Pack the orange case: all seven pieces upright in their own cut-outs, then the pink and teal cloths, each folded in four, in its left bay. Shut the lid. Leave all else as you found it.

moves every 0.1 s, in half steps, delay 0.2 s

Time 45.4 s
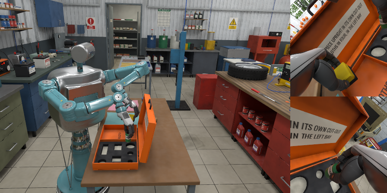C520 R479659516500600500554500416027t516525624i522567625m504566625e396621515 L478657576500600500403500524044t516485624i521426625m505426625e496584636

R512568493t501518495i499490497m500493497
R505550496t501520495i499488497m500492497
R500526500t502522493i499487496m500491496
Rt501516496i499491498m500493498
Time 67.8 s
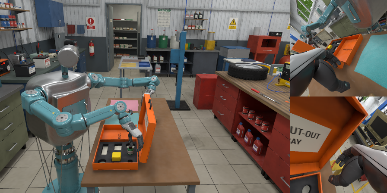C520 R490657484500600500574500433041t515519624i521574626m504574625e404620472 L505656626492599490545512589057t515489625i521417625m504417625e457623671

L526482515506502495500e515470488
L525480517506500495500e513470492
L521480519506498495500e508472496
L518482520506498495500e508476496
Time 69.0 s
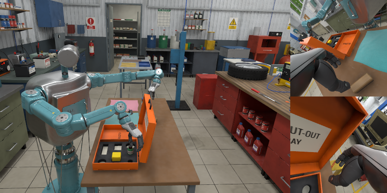C520 R490657484500600500574500433041t515519624i521574626m504574625e404620472 L515647636499600499544501590057t515489625i521417625m504417625e462610667

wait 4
L498500499
hold
hold
hold
L501518498m500501500
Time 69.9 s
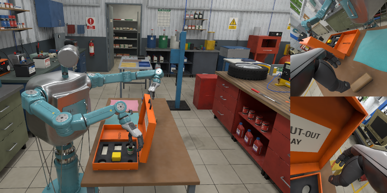C520 R490657484500600500574500433041t515519624i521574626m504574625e404620472 L515647636500600500544500590057t515489625i521417625m504417625e462609667

L501540498t500494500i500504500m500502500
L499568497t500498500i500502500
L498590499t500496500i500503500
L498600499t501488498i500508499m500505499
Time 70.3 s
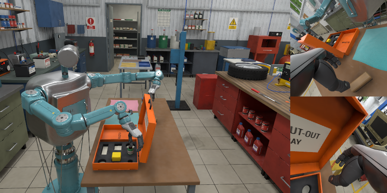C520 R490657484500600500574500433041t515519624i521574626m504574625e404620472 L515655636500600500544500590052t515486625i521420625m504419625e461612667

L499600497500498500500t500498500i500502500m500501500
L499594497t500490498i500507499m500505499
L498586499t499505501i500497501m500500501
L500568500i500498500
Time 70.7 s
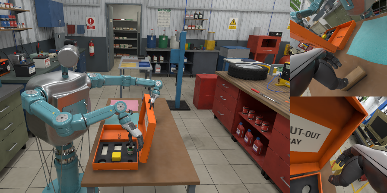C520 R490657484500600500574500433041t515519624i521574626m504574625e404620472 L515676635500600500543500590042t516480624i521424625m504422625e461619666

L500550500
L500526500t500503500
hold
hold
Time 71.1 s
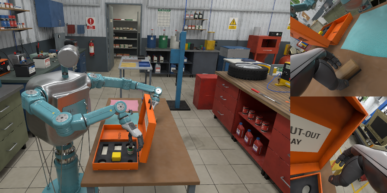C520 R490657484500600500574500433041t515519624i521574626m504574625e404620472 L515687635500600500543500590047t515484625i521422625m504422626e462624664

Lt500496500i500502500m500503500
Lt500495500i500505500m500506500
Lt500495500
Lt500495500i500505500m500506500
Lt500496500i500504500m500506500
Lt500496500i500504500m500506500
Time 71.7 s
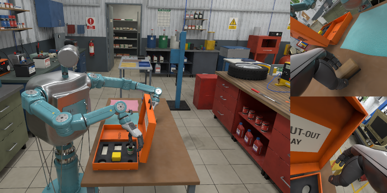C520 R490657484500600500574500433041t515519624i521574626m504574625e404620472 L515687635500600500543500590038t515480624i521426625m504427626e462624664

Lt500496500i500504500m500506500
Lt500495500i500504500m500501499
Lt500501500i500504500
Li500504500
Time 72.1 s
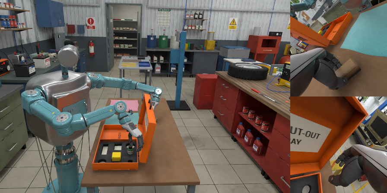C520 R490657484500600500574500433041t515519624i521574626m504574625e404620472 L515687635500600500543500590030t515477625i521431625m504432626e462624664

Lt501491498i500504499m500505499
Lt502480495i500509497m500508498
R498500499 L500498500t502473492i499513496m500509498
R487500494 L500482500m500509497e499486504
